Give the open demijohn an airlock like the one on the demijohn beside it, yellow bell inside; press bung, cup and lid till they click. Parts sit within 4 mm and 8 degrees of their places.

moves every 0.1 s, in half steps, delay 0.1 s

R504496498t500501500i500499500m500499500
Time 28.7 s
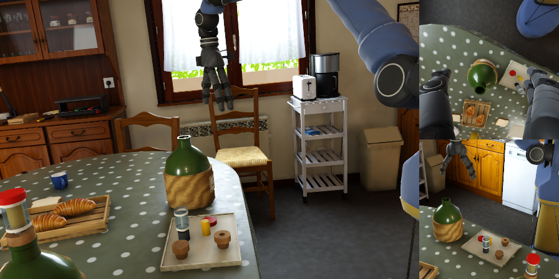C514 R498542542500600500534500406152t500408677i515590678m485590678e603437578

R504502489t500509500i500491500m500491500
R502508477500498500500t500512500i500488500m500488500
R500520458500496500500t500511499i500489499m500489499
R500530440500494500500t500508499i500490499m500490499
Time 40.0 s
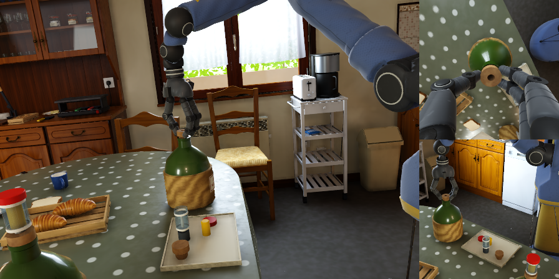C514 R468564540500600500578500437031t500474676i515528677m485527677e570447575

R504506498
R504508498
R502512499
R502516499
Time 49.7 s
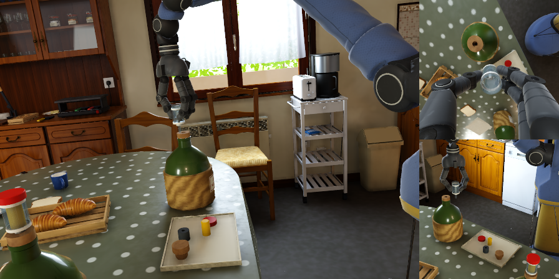C514 R468544523500600499578500437025t500476675i515524677m485524677e570438566

R503494572502500499500
R502510552
R504518527
R504516509
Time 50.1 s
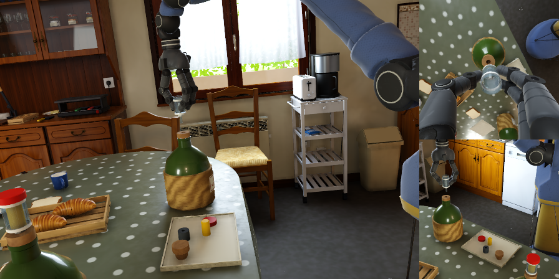C514 R468542538500600499578499437025t500476675i515524677m485524677e575438570

R504508498
Rt500520492m500483494
hold
hold
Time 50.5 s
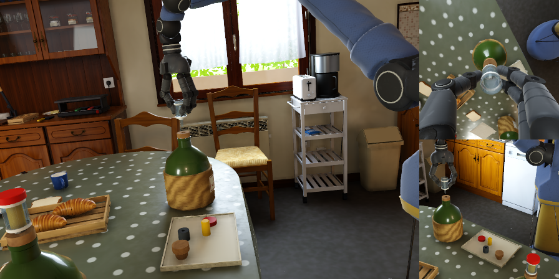C514 R468545539500600500578500437026t500476675i515524678m485524677e575439571

hold
R502508499497500499500
R503518501496500500500
R503520501496500500500
R504514498
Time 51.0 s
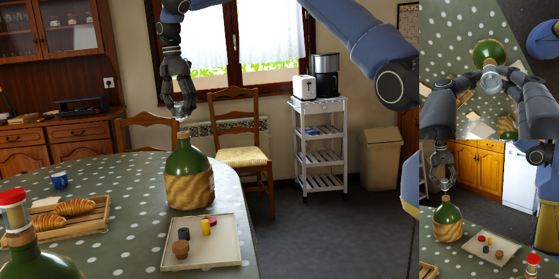C514 R468547540500600498578499437026t500476676i515524678m485524677e575441572

R504510498
R504506498
R504502498
hold
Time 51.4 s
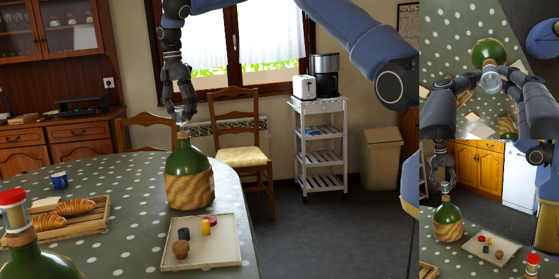C514 R468550540501600497578498437026t500476676i515524678m485524677e574443574

hold
hold
R504500498t500525489i500478491m500479492
R504504498t500526489i500477491m500478492
R502508499m500478491
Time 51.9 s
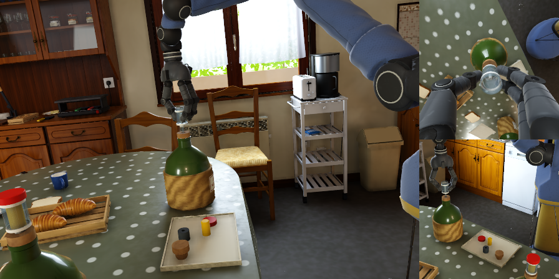C514 R469551539501600497578498437026t500476675i515524677m485524677e574444574

R502508499
R504508498
R504508498
R504508498
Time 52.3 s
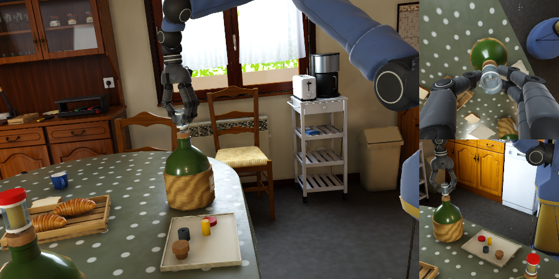C514 R469553540501600497578498437025t500476676i515524677m485524677e573445575

R504508498
R502508499
R502508499
R504510498
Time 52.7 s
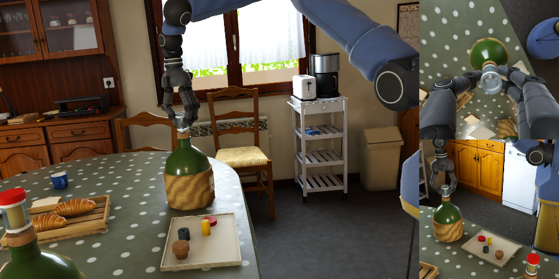C514 R469555540501600497578498437025t500476675i515524677m485524677e573446576

R504514498
R502518499
R502522499t500527487i500478492m500479492
R504526498
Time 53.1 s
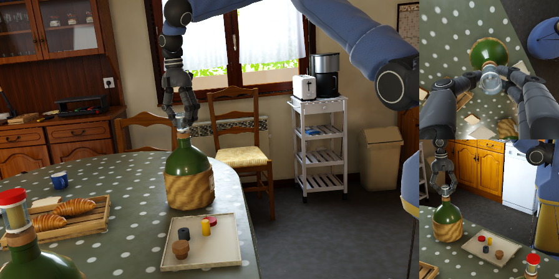C514 R469556539500600497578498437025t500476675i515524677m485523677e572446576

R504530498
R503532501
R500498500500500500500
hold
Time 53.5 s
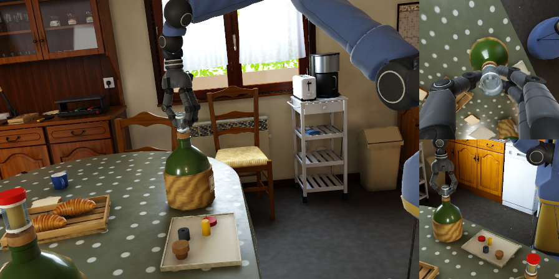C514 R469557539500600497578498437025t500476674i515524676m485524676e572447576

R501502497
hold
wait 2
R502498499
R502494499
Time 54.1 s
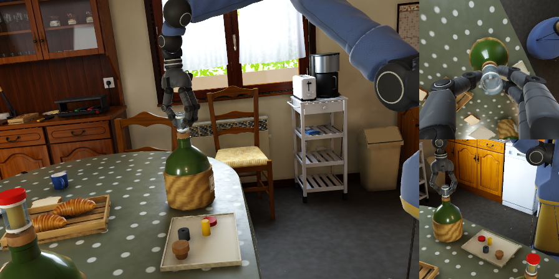C514 R468556540501600497578498437025t500477674i515524677m485524677e572446576

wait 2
R501496497t500520492i500483495m500484495
Rt500507498i500494499m500494499
Rt500499500i500501500m500501500
Rt500498500i500502500m500502500
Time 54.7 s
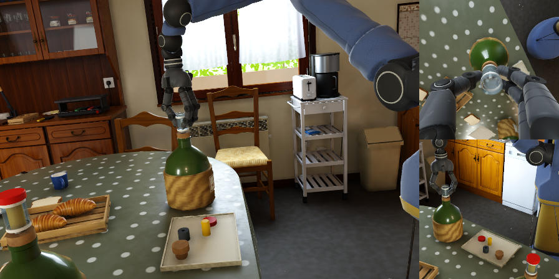C514 R468556539501600497578498437027t500475675i515525677m485525677e572446576

Rt500497500i500503500m500503500
Rt500497500i500503500m500504500
Rt500494501i500506500m500506500
Rt500494501i500506500
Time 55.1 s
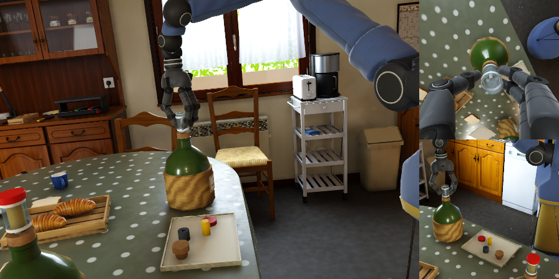C514 R468556539500600497578498437035t500472675i515529678m485529677e572446576

Rt500495501
R504492498t500500501i500499500m500500501
R504478498t500510498i500491499m500493499
R504456498t500502501i500496501m500497501
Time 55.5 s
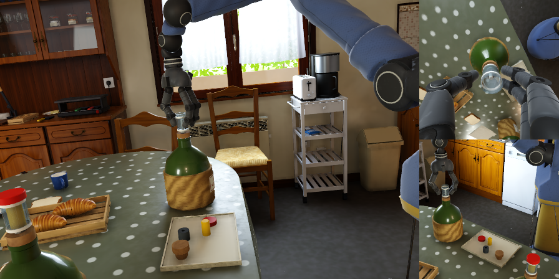C514 R468555539500600497578498437042t500468676i515533678m485532678e573446576

R505432496t500505499i500496500m500496500
R508430479t500497501i500501501m500501501
R514454445
R521490417502500499500t500497501
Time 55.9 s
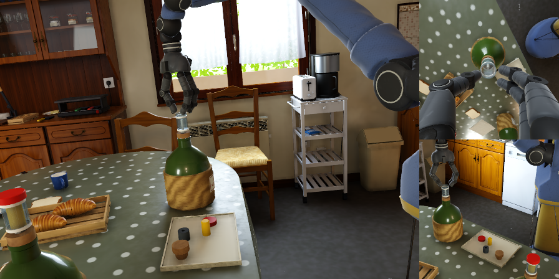C514 R469542536500600497578498437035t500472676i515529678m485529678e576440572

R522522410
R521544413
R520556420
R519562424
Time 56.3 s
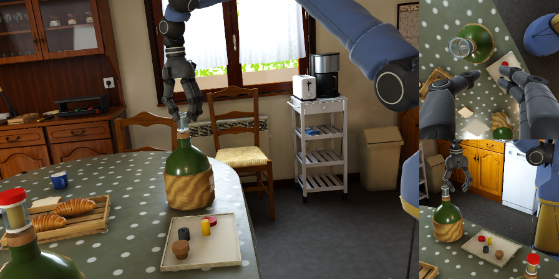C514 R473549517500600499578499437037t500470677i515529678m485529678e571439568

R520566426500500500500
R519570427
R518572430499500503500
R517576434
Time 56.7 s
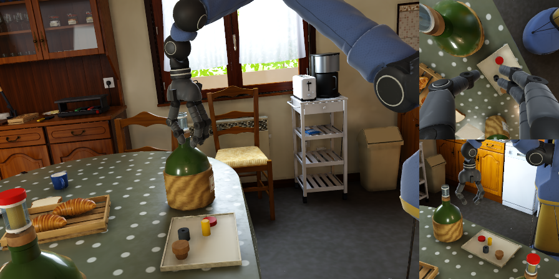C514 R477564501501600500578499437037t500470677i515529678m485529678e562443566

R518578436498500501500
R517578439
R516580441
R515580444
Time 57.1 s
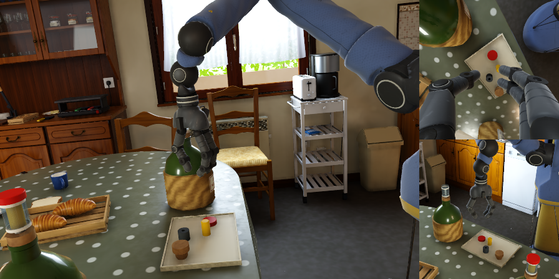C514 R480582487500600500578500437037t500470677i515529678m485529678e550447561

R512578450
R512576459500500500500
R510564469
R507550481
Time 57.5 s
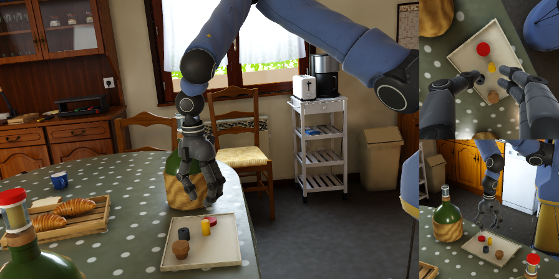C514 R482600476501600501578500437037t500470677i515529678m485529678e537453552

R504534494
R504518498
R502506499
hold
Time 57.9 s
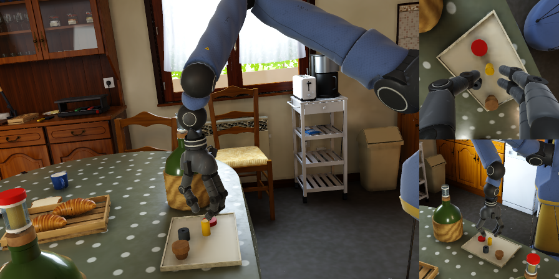C514 R482607475500600500578500437037t500470677i515529678m485529678e532456550

hold
hold
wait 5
R503508501t500505500i500494500m500495500
R503520501
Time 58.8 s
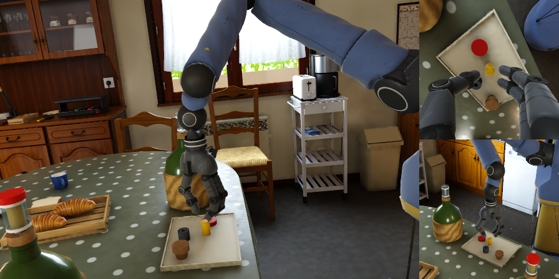C514 R482607475500600500578500437037t500470677i515529678m485529678e532457550

R502528499t500505500i500494500m500495500
R502530499t500505500i500494500m500495500
R502522499t500505500i500494500m500495500
R504512498t500505500i500494500m500495500
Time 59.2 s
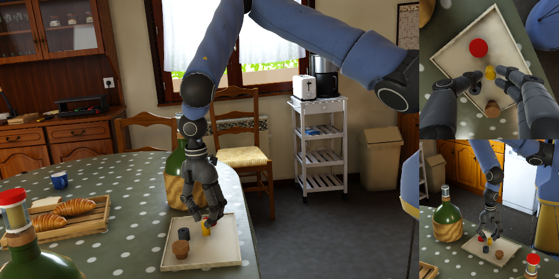C514 R482614475500600500578500437023t500477677i515521678m485523678e529460549

R504504498t500505500i500494500m500495500
Rt500505500i500494500m500495500
Rt500500499i500497500m500499500
Rt500503499i500497499m500498499
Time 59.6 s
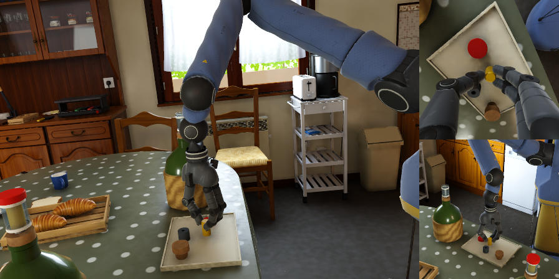C514 R482615475500600500578500437014t500481677i515516679m485519679e528461549

Rt500506498i500496498m500496498
Rt500509497i500494497m500494498
hold
Rt500508497m500493498
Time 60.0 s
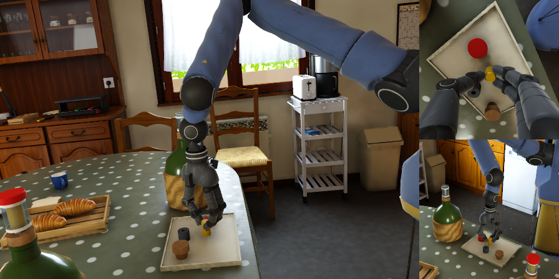C514 R482615475500600500578500437013t500482677i515515678m485518678e528461549

R502494499i500494498
R502480499
R501462502
R500438513
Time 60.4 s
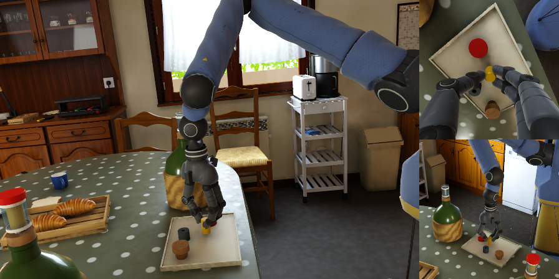C514 R482613475500600500578500437012t500482676i515515678m485518678e529460549

R499420525
R496408533
R494404538
R493404541
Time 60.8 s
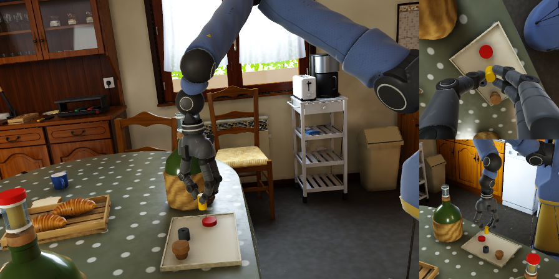C514 R481595481500600499578500437012t500482676i515515678m485518678e539453556

R492404544
R491404546
R491406551e549480523
R490406553
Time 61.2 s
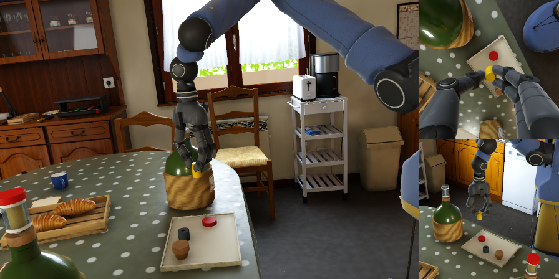C514 R479574492500600499578500437012t500482676i515515678m485518678e553446562

R489410556
R489412556
R488412559
R490416562
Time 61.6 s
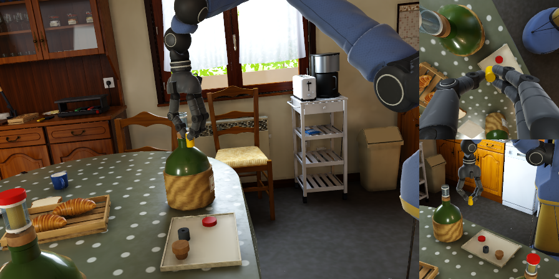C514 R476555505500600499578499437012t500482676i515515678m485518678e565441566

R488418568
R487422570
R484428574
R485438580
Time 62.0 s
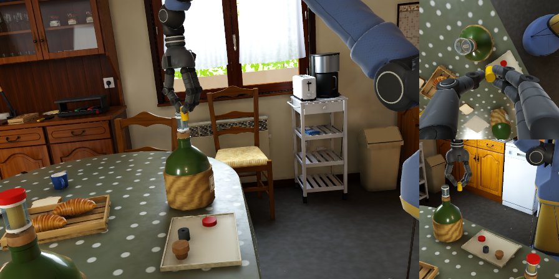C514 R473538520500600499578499437012t500482676i515515678m485518678e574436566

R485454580
R486480569
R490502553
R497516530
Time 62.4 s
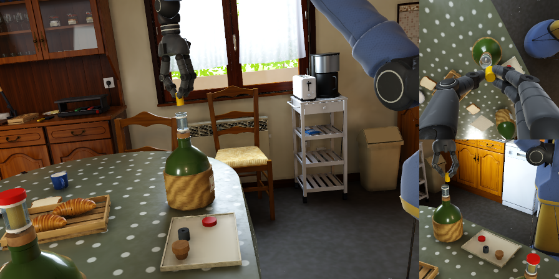C514 R469531537500600499578499437012t500482676i515515678m485518678e578433565

R500518509
R502510499
hold
hold
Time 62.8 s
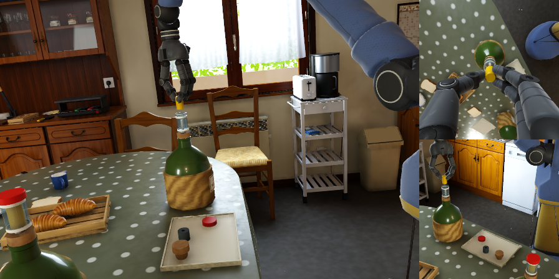C514 R469534539500600500578500437012t500482676i515515678m485518678e577434567

hold
R504498498
hold
hold
hold
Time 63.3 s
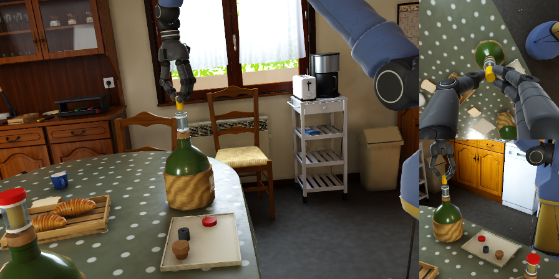C514 R469534539500600500578500437012t500482676i515515678m485518678e577434567

R504506498
R504518498
R502526499
R502526499
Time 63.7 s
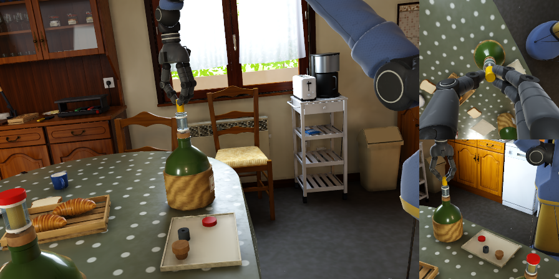C514 R469537539500600500578500437012t500482676i515515678m485518678e577435568

R504520498
R504514498
R504510498
R504508498
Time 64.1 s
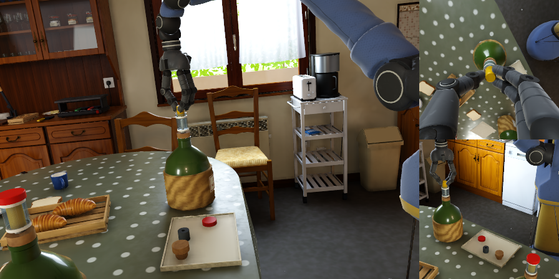C514 R469542540500600500578500437012t500482676i515515678m485518678e576438570

hold
hold
hold
Rt500506498i500496498m500495498
Rt500502499i500499499m500498499
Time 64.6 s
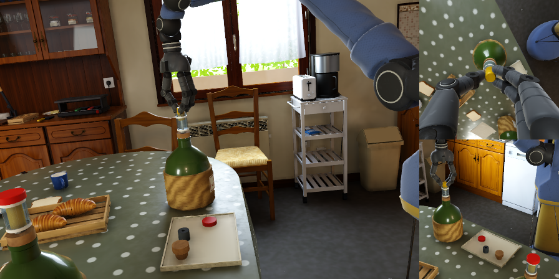C514 R469543539500600500578500437012t500482676i515515678m485518678e575439570

Rt500499500i500501500m500501500
Rt500498500i500502500m500502500
Rt500497500i500503500m500504500
Rt500496500i500504500m500505500
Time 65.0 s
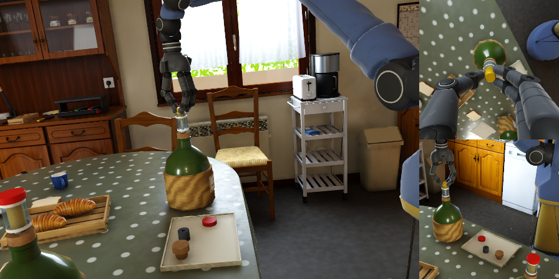C514 R469543540500600500578500437016t500479677i515517678m485519678e575439570

Rt500490500i500512500m500511500
Rt500492500m500508500
Ri500507500m500505500
Rm500501500
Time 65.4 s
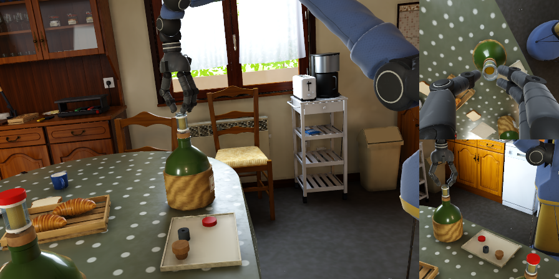C514 R469543539500600500578500437035t500471677i515527678m485529678e575439570

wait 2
R509494491505504506500t500492500i500509500m500508500
R515492484513510514500t500485500i500516500m500515500
R521492479518512518500i500514500
R526500475518514520500t500492500
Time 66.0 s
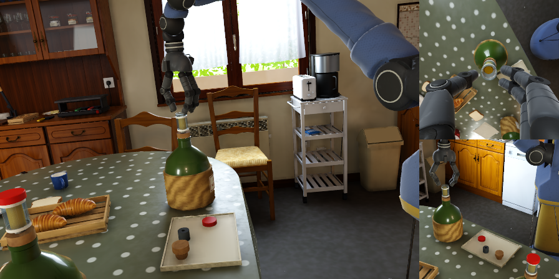C514 R470543538495600505575507435051t500463677i515536678m485536678e578438571

R526508475518514520500
R522514476519514517500
R521520479520514519500
R517524481518514518500
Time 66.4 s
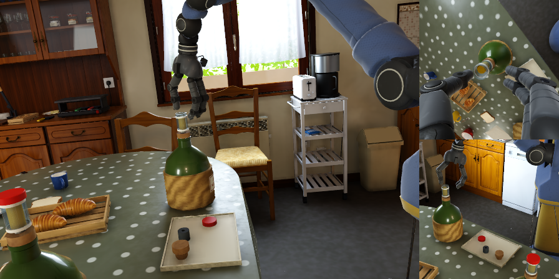C514 R474545533482596521565527429066t500455677i515544678m485543678e581435570

R512526488512510512500
R505524496508504507500
R502518499
R504512500500498500500
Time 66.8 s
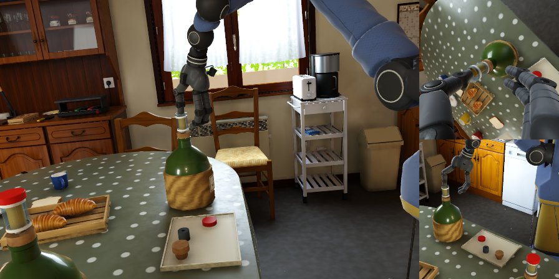C514 R476551531475591532556541428066t500455677i515544678m485544678e578433566

R510506502500484500500
R513500505500468500500
R513500509497462499500
R511500510497460499500
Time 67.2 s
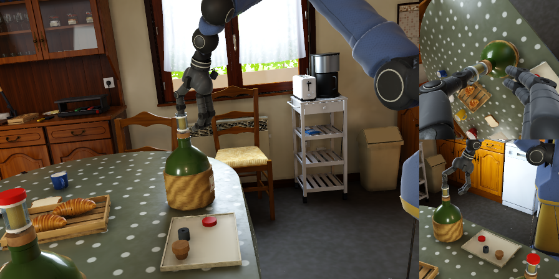C514 R477552532470591530564542436067t500454677i515544678m485544678e582436571

R511500508499460498500
R510498506499462498500
R505486502499478498500
R503474501497494495500t500502500
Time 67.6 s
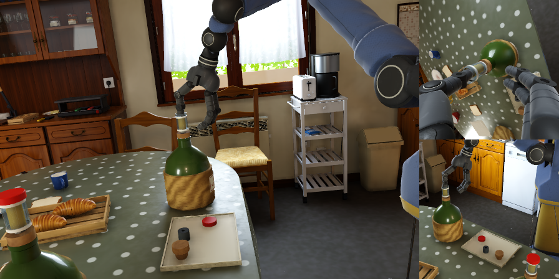C514 R479552534463591519580541457068t500453677i515544678m485544678e592444583

R495462498491506486500
R487456502488514479500
R479462508484516476500
R475470512484516475500
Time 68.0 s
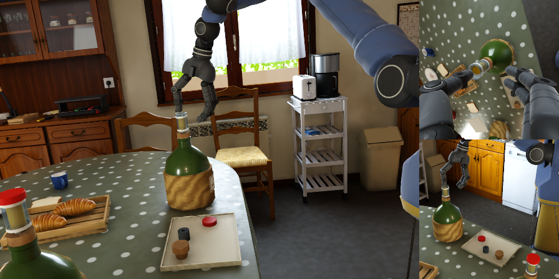C514 R477546534472595515583531453066t500455677i515544678m485544678e591442580

R470476516484516475500
R468480513484514476500
R474484510489512481500
R482488509491510486500
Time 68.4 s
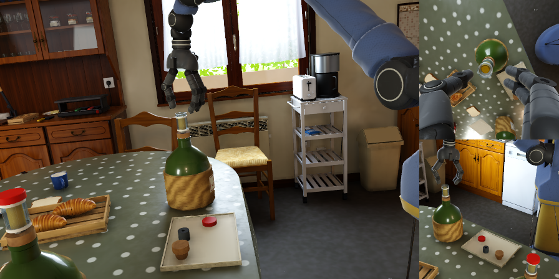C514 R471541537493600504580508441066t500455677i515544678m485544678e581439573

R493492503496506491500
hold
R502496499
hold
